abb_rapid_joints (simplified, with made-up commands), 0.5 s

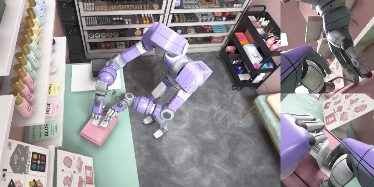R joints 79 20 -47 84 47 -72 3, 605 -23 905, 0 0 -100, 77 64 0, 29, tips 15 24 124, 21 68 125, 4 70 125, -12 70 122. L joints 49 6 -55 87 -80 -75 88, 589 43 929, 85 34 -40, -37 -15 -92, 20, tips 15 -29 125, 21 -64 125, 5 -64 125, -12 -65 122. Torso joints 429. Base. Camera 826 586 2180, -36 -40 -84, -82 56 8
T_ROB_R: MoveAbsJ [78.6,19.7,-47.3,83.5,47.5,-71.6,3.4], v10, fine, tool0;
T_ROB_R: g_MoveTo 29.5;
T_ROB_R: Set_thumb [14.9,24.3,124.3];
T_ROB_R: Set_index [21.1,68.0,124.9];
T_ROB_R: Set_middle [4.0,69.6,125.1];
T_ROB_R: Set_ring [-12.5,70.2,121.8];
T_ROB_L: MoveAbsJ [48.9,6.4,-55.0,87.2,-80.5,-75.1,88.2], v10, fine, tool0;
T_ROB_L: g_MoveTo 20.2;
T_ROB_L: Set_thumb [15.0,-29.1,124.5];
T_ROB_L: Set_index [20.8,-64.2,125.2];
T_ROB_L: Set_middle [4.5,-64.4,125.2];
T_ROB_L: Set_ring [-12.4,-64.6,121.6];
Set_torso [428.9];
Set_base [0.0,0.0,0.0];

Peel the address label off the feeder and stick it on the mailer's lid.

T_ROB_R: MoveAbsJ [78.1,19.7,-47.5,82.9,47.4,-71.0,3.0], v20, fine, tool0;
T_ROB_R: g_MoveTo 31.9;
T_ROB_R: Set_thumb [14.2,23.7,124.7];
T_ROB_R: Set_index [21.4,69.4,125.6];
T_ROB_R: Set_middle [4.0,70.6,127.0];
T_ROB_L: MoveAbsJ [47.8,6.1,-55.5,88.6,-81.2,-75.9,87.3], v30, fine, tool0;
T_ROB_L: g_MoveTo 20.8;
T_ROB_L: Set_thumb [15.0,-28.1,124.4];
T_ROB_L: Set_middle [4.5,-64.5,125.2];
T_ROB_L: Set_ring [-12.4,-64.4,121.6];
Set_base [-0.1,0.0,0.0];
